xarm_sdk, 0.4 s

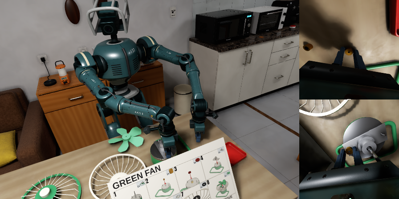R 627 -104 92, 0 0 -100, -88 47 0, 23. L 590 133 16, -1 0 -100, 76 -64 -1, 29. Base. Camera 1121 -482 759, -72 45 -52, 57 81 -9
right.set_servo_cartesian([626.9, -104.3, 92.5, -179.9, -0.1, -118.1])
right.set_gripper_position(178)
left.set_servo_cartesian([589.9, 132.9, 16.4, -179.6, 0.2, 49.9])
left.set_gripper_position(220)
base.move(0.0, 0.0, 0.0)

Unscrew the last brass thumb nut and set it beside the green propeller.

right.set_servo_cartesian([626.9, -104.2, 92.5, -180.0, -0.1, -111.4])
right.set_gripper_position(0)
left.set_servo_cartesian([589.8, 133.9, 22.1, -179.6, 0.2, 47.4])
base.move(-0.1, 0.0, 0.0)
